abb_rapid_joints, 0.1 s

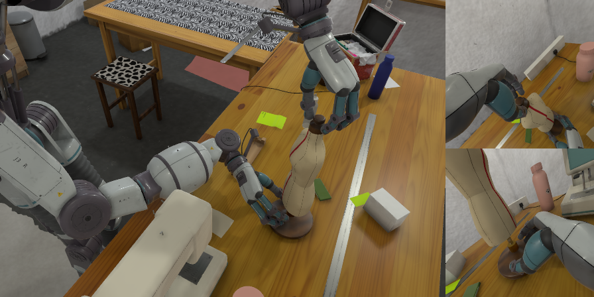R joints 36 3 -55 77 -51 -96 155, 719 5 815, 85 -9 -52, 0 -99 17, 64, tips 23 16 154, 30 100 154, 6 101 154. L joints 142 16 -146 98 108 -16 33, 748 -4 1162, 1 -1 -100, -82 58 -1, 31, tips 22 -32 154, 34 -83 155, 9 -84 155. Torso joints 547. Base. Camera 657 -584 1602, -14 70 -70, 97 23 3
T_ROB_R: MoveAbsJ [36.1,2.6,-55.2,76.6,-50.6,-95.6,154.7], vmax, fine, tool0;
T_ROB_R: g_MoveTo 63.9;
T_ROB_R: Set_thumb [22.6,16.3,153.8];
T_ROB_R: Set_index [29.6,100.4,154.4];
T_ROB_R: Set_middle [5.9,100.9,154.4];
T_ROB_L: MoveAbsJ [141.8,16.2,-146.2,98.3,108.1,-16.1,33.0], vmax, fine, tool0;
T_ROB_L: g_MoveTo 31.4;
T_ROB_L: Set_thumb [21.5,-31.7,153.6];
T_ROB_L: Set_index [33.6,-82.7,154.9];
T_ROB_L: Set_middle [9.0,-84.2,154.8];
Set_torso [547.1];
Set_base [0.0,0.0,0.0];

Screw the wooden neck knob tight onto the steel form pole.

T_ROB_R: MoveAbsJ [36.0,2.4,-55.2,75.5,-50.2,-95.3,154.6], vmax, fine, tool0;
T_ROB_R: g_MoveTo 66.2;
T_ROB_R: Set_thumb [10.6,13.5,152.9];
T_ROB_R: Set_index [29.6,100.5,154.4];
T_ROB_R: Set_middle [3.9,98.9,155.1];
T_ROB_L: MoveAbsJ [140.1,18.3,-143.7,97.8,107.1,-18.1,31.1], vmax, fine, tool0;
T_ROB_L: g_MoveTo 16.7;
T_ROB_L: Set_thumb [21.5,-38.4,153.2];
T_ROB_L: Set_index [33.6,-76.6,154.9];
T_ROB_L: Set_middle [9.0,-76.0,154.7];
